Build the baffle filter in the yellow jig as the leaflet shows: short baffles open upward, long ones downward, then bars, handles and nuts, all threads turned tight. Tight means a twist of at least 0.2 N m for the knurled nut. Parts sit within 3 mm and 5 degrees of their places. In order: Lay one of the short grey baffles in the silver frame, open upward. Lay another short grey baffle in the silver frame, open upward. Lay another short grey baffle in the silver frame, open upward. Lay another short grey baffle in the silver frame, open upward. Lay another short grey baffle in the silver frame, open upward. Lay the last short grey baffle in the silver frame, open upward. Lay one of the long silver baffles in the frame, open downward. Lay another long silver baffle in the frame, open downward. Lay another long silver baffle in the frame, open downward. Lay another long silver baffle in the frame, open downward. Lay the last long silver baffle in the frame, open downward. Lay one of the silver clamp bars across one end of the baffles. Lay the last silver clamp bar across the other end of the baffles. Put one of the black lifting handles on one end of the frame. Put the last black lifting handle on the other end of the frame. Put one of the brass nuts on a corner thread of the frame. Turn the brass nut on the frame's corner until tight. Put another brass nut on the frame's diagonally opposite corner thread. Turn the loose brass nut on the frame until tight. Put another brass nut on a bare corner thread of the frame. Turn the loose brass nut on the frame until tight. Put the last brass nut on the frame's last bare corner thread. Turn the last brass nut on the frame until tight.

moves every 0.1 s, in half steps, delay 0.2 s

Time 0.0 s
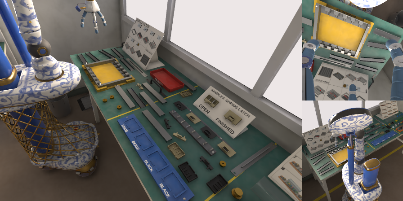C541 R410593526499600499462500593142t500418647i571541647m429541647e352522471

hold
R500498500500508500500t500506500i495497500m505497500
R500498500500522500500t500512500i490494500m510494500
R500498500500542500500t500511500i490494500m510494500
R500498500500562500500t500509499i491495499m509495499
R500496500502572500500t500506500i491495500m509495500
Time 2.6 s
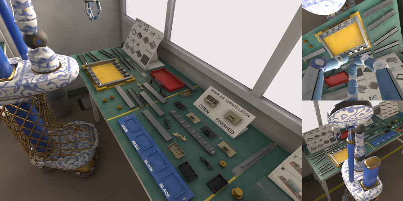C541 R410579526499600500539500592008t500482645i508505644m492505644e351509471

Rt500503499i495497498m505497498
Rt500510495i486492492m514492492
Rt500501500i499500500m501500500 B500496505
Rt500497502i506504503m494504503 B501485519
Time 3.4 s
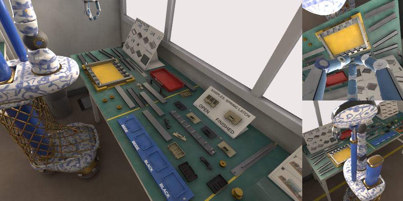C541 R409579524499600500532500595011t500486646i512507646m488507646e354509467

B502481525
hold
hold
hold
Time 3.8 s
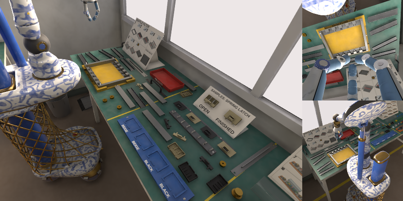C541 R409579521499600500522500598013t500485646i512507646m488507646e360509458

hold
hold
hold
R498514514500504500500
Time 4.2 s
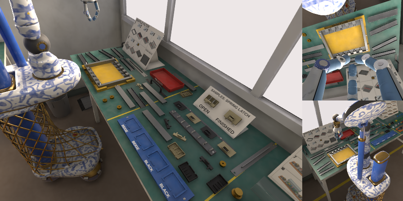C541 R409579522499600500522500598013t500485646i512507646m488507646e360509457

R497534531500508500500
R495558556500512500500
R491576572500516500500
R491592586502518500500
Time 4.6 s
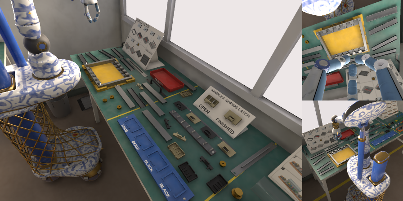C541 R408584526499600500526501597013t500485646i512507646m488507646e361510460

R490598593502520500500
R489600595502522500500
R489602595502522500500
R489602595504522499500
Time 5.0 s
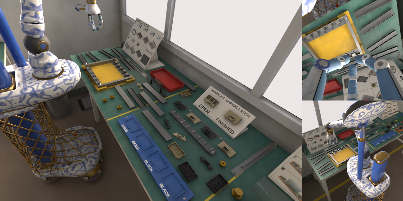C541 R406604544499600499539502592013t500485646i512507646m488507646e370513474

R489602595504522497500
R489602595504520497500
R489602595504520499500
R490602593504522499500
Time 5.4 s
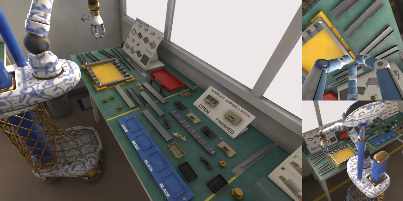C541 R403628566500600499554501584013t500485646i512507646m488507646e379526500

R490604591502520500500
R490604580502518500500
R492598566504514499500
R496576541504510497500
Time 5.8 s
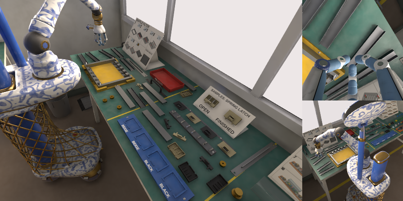C541 R401650585499600498566502575013t500485646i512507646m488507646e382545519

R497552521
R499526508
hold
hold
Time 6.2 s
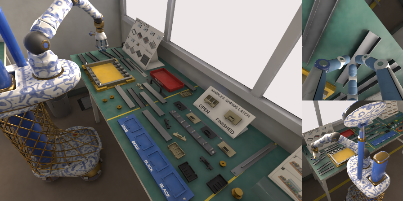C541 R401662590500600499569501572013t500485646i512507646m488507646e382554525

hold
hold
R502514502
R505530503
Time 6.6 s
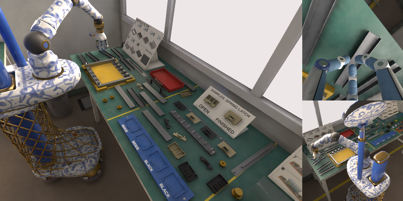C541 R401662591500600500569500572013t500485646i512507646m488507646e382554525

R503534504
R500528502
R500516500
hold
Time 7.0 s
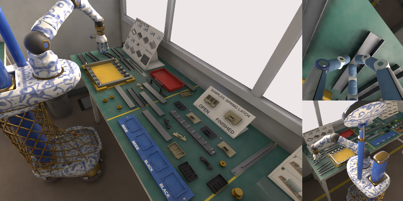C541 R401668591500600500569500572013t500485646i512507646m488507646e382558527

hold
Rt500503500i498499500m502499500
Rt500505500i496498500m504498500
hold
Rt500505500i496498500m504498500
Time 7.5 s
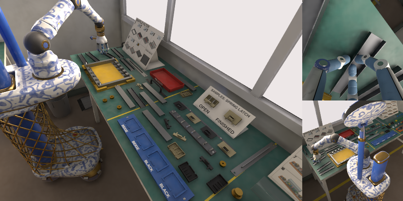C541 R401668591500600500569500572012t500486646i512507646m488507646e383559527

Rt500499500i496498500m504498500
R500502498i496498500m504498500
Rt500499499i501500500m504497500
Rt500506498i495497497m505497497
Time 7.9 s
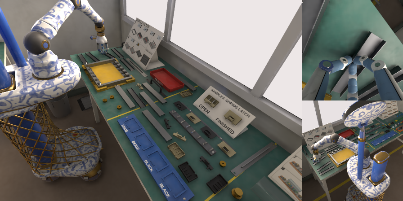C541 R401668591500600500569500572003t500489647i508505647m492505647e383559527

Rt500513494i486492491m513492491
R498502498500500502500t500519490i478488484m520488484
R498498500t500519489i477487483m521487483
R500486500
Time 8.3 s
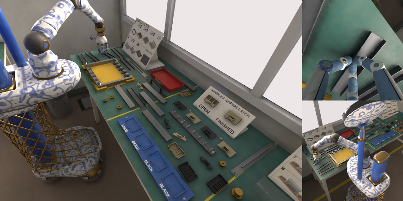C541 R401668591500600500569500572000t500491646i506503646m495503646e383559527

R500470500
R500458498
R501452494500498500500
R504448471500482500500
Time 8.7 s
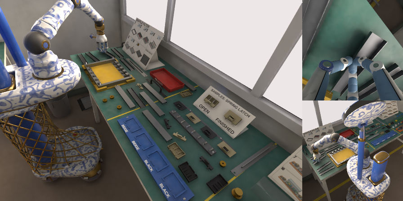C541 R401663591500600500569500572000t500491646i505503646m495503646e382555526

R505450441500462500500
R505464404500440498500
R505482378498424498500
R505494366498416500500
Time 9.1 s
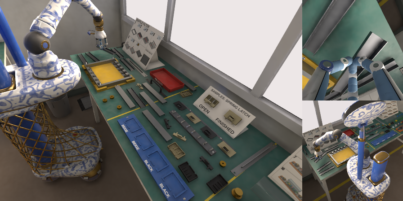C541 R402654580500600501549499587000t500491646i505503646m495503646e384542516

R507498363498412500500
R508500361498412498500
R507502365496414499500
R505508380496424501500
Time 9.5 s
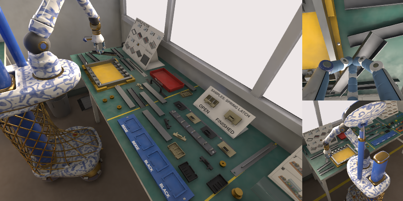C541 R403653555500600501497499600000t500491646i505503646m495503646e388532503

R505516404498438500500
R503528445498464500500
R499534480
R498526498498498500500
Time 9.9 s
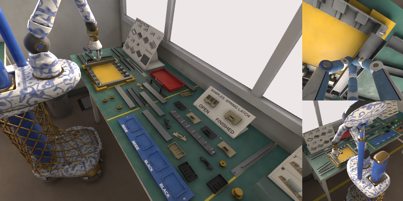C541 R404656531500600501448499585000t500491646i505503646m495503646e393525489

hold
hold
hold
R502500502500500498500
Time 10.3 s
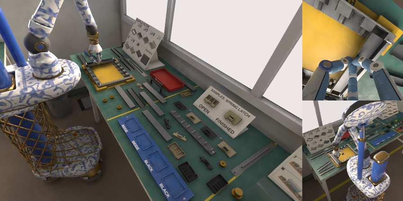C541 R404660531500600500447500585000t500491646i505503646m495503646e394527491

R504502501501500496500
R502506500
R502510498
R500514498
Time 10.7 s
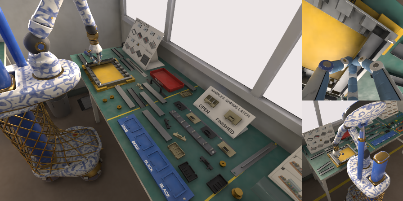C541 R405660531502600501447500585000t500491646i505503646m495503646e393527492

R500516500
R500514500
R500514500
R500512500
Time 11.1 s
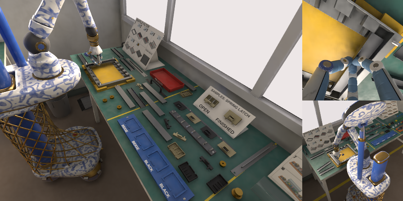C541 R405664531502600501447500585000t500491646i505503646m495503646e394529494

R500510500
R500506500
R500504500
R500502500
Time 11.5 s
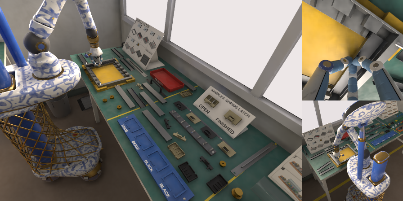C541 R405666531502600501447500585000t500491646i505503646m495503646e394530496

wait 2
Rt500509495i489493492m511493492
Rt500499500i499500500m501500500
Ri501500500m499500500
Rt500499500i501501500m499501500
Rt500499499i502501499m498501499
Rt500498500i502501500
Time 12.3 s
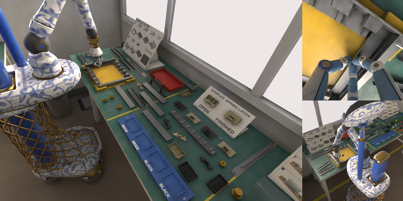C541 R405666531502600501447500585002t500489647i507504646m493505646e394530496

Rt500497500i503501500m498501500
Rm498501500
Rt500500499
Rt500501500i502501501
R500494500
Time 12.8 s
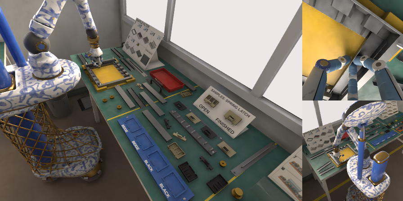C541 R405666531502600501447500585008t500486646i509505645m491506646e394530496

R500482500
R500470498t500499500i502501500m498501500
R500462498m498501501
R492464511500510502500m498501501
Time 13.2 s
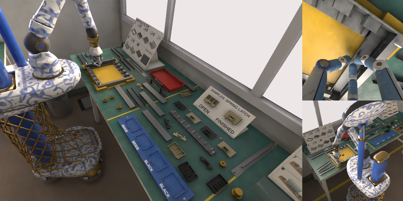C541 R405663531502600501447500585009t500487646i511506646m490506646e393528494

R475468536500532502500m498500501
R459476561500554502500
R448486579500572502500m499500500
R441494588500582502500
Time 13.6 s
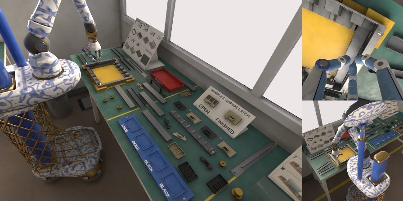C541 R400656538501600501466500594012t500486646i512507646m488507647e388526494

R437498591500584502500i501500501
R437500591500586502500
R439502591502586502500
R441506588502580502500
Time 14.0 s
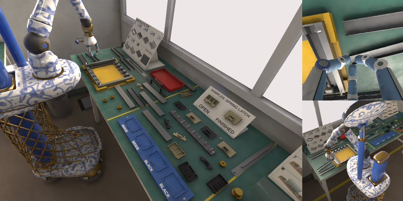C541 R387656556501600499526501597012t500486646i513507647m488507646e378530506

R446512579502572502500
R459520559502556502500
R477526536502534500500
R491522518502516500500
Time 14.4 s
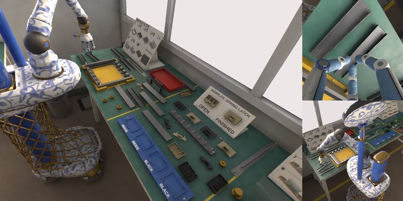C541 R377657572500600499568501574013t500486646i513507647m488507646e370536515

R497510505502506500500
hold
R502500498502500500500
R502500500
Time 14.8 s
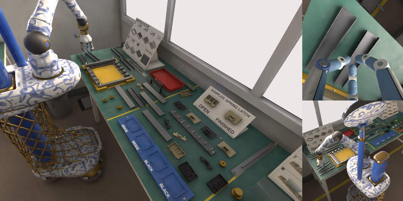C541 R375661575500600499576500565013t500486646i513507647m488507646e367540519

hold
R500508500
R500524500
R500534500
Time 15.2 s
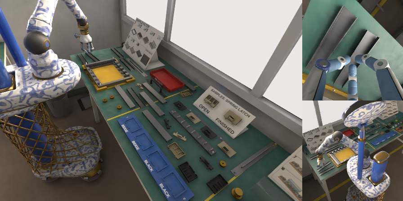C541 R375662575500600500576500565013t500486646i513507647m488507646e367540519

R502534502
R502524500
R500510500
hold
